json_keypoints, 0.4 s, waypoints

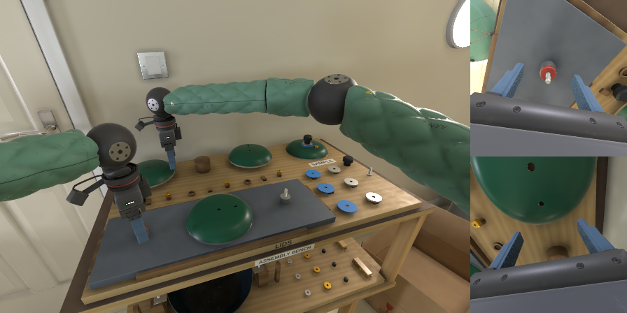R 907 227 88, 0 0 -100, 100 0 0, 90. L 612 316 79, 0 0 -100, 97 25 0, 79. Base. Camera 182 187 455, 85 -23 -47, -28 -96 -4
{"right": {"points": [907.0, 226.4, 207.6, 851.6, 226.9, 87.8, 961.6, 226.4, 87.5]}, "left": {"points": [611.9, 316.1, 198.9, 659.7, 328.4, 79.0, 564.3, 303.7, 78.9]}, "base": [0.0, 0.0, 0.000]}

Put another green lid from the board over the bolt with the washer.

{"right": {"points": [906.7, 226.6, 207.3, 851.7, 227.5, 87.3, 961.7, 226.6, 87.3]}, "left": {"points": [645.1, 334.9, 250.0, 697.7, 348.8, 129.8, 591.6, 320.7, 130.2]}, "base": [0.1, 0.1, 0.000]}
